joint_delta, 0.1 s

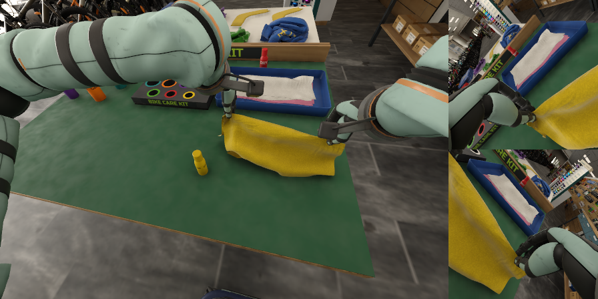R joints 129 70 -88 130 -135 94 -116, 519 -113 89, 0 0 -100, 100 0 0, 0, tips 15 42 101, 20 54 105, 4 50 105. L joints 115 63 -71 117 102 -104 113, 568 98 102, 0 0 -100, -100 1 0, 0, tips 14 -33 106, 20 -41 105, 6 -41 107. Torso joints 81. Base. Camera 272 21 359, 58 20 -79, 21 -97 -9

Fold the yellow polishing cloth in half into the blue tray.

R485492493491485488506500t502519489i497482493m500490496 L479491500480470516480500t501477490i496514493m498509495 B500500500
